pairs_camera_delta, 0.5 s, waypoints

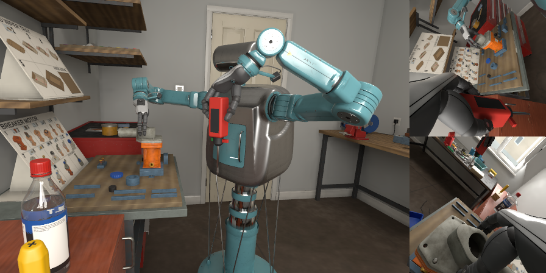R -265 -26 1056, -2 98 20, 17 20 -96, 77, tips 15 0 125, 21 93 126, 4 92 125. L 39 -57 664, -25 96 -11, 80 14 -58, 36, tips 16 -21 124, 22 -72 126, 5 -72 126. Base. Camera 392, 3 -98 -19

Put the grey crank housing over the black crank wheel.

R: position x=+1 y=-23 z=-4 grip=+2 thumb thumb_x=+0 thumb_y=+0 thumb_z=+0 index index_x=+0 index_y=+0 index_z=+0 middle middle_x=+0 middle_y=+2 middle_z=+0 | L: position x=+0 y=-1 z=+0 grip=-15 thumb thumb_x=+1 thumb_y=-27 thumb_z=-8 index index_x=-2 index_y=+19 index_z=-6 middle middle_x=+0 middle_y=+8 middle_z=-2 | base forward=+0 left=+0 turn_left=+0.0
